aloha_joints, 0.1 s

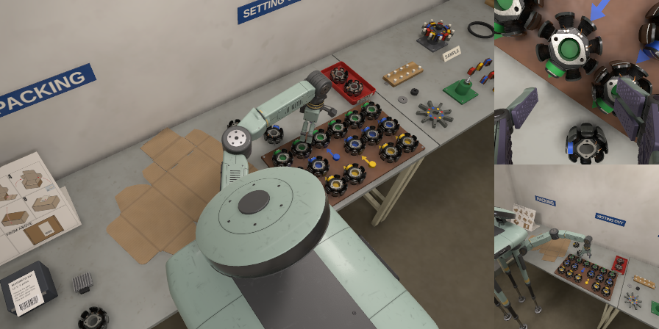R joints 27 101 89 62 81 96 53, 565 -549 75, 1 0 -100, -61 79 0, 93. Torso joints 566. Base. Camera -119 190 1225, 48 -31 -82, -55 -83 0
[0.472, 1.764, 1.547, 1.076, 1.417, 1.681, 0.930, 0.77, 0.566, 0.000, 0.000, 0.000]

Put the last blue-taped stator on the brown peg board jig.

[0.338, 1.757, 1.524, 1.147, 1.421, 1.690, 1.301, 0.77, 0.566, 0.000, 0.000, 0.000]
